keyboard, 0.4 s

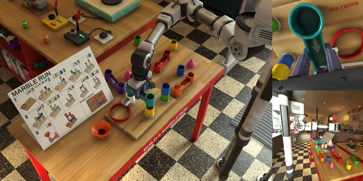R 15 1022 892, 0 100 0, -65 0 -76, 30. Base. Camera 1145, 0 74 67, 100 0 0

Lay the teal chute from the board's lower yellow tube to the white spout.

> f9 x29
